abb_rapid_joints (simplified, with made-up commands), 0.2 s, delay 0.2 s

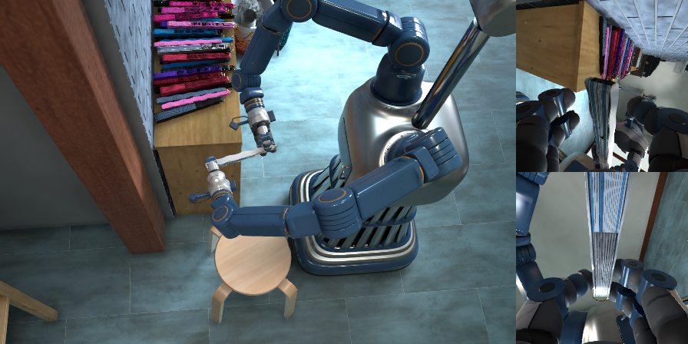R joints 10 63 2 96 56 69 35, 435 24 934, -22 96 -19, -9 -21 -97, 14, tips 0 -19 115, 15 18 118, -15 17 117. L joints 27 63 22 73 27 53 71, 592 97 931, 12 -86 -49, 21 -46 86, 54, tips 0 39 116, 15 -37 117, -15 -37 117. Torso joints 209. Camera 578 726 2392, -7 -39 -92, -100 8 4
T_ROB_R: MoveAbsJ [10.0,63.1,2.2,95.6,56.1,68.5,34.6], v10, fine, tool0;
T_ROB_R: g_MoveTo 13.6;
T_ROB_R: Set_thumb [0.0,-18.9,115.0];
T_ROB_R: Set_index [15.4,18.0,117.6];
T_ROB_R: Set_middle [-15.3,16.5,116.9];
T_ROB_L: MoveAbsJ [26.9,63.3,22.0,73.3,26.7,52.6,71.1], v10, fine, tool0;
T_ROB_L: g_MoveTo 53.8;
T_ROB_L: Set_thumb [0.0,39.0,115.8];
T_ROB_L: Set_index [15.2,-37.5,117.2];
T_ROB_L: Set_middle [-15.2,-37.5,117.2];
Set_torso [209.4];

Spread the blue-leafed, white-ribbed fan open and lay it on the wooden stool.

T_ROB_R: g_MoveTo 0.0;
T_ROB_R: Set_thumb [0.0,-1.9,104.0];
T_ROB_R: Set_index [15.4,0.9,107.6];
T_ROB_R: Set_middle [-15.3,2.5,108.3];
T_ROB_L: MoveAbsJ [25.4,66.7,22.1,72.8,27.2,49.3,69.9], v80, fine, tool0;
T_ROB_L: g_MoveTo 53.6;
T_ROB_L: Set_thumb [0.0,38.6,115.9];
T_ROB_L: Set_index [15.2,-37.1,117.6];
T_ROB_L: Set_middle [-15.2,-37.1,117.6];
